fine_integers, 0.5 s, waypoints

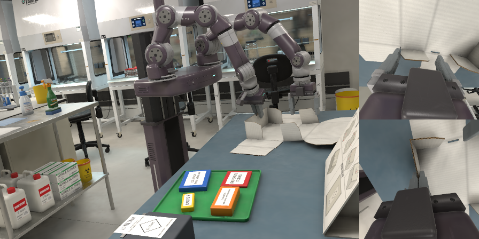R 386 40 68, 0 40 -91, 100 0 0, 6. L 558 121 63, 2 0 -100, -100 -2 -2, 94. Base. Camera 1085 -1358 461, -62 75 -23, 78 60 -14
38619,3959,6837,-19926,-19929,-4208,645,55770,12149,6295,-22318,21896,-151,9400,0,0,0

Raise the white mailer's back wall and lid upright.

38647,4045,6530,-19917,-19922,-4222,46,53297,12103,8072,-22363,21973,-7,9377,-2,-4,0
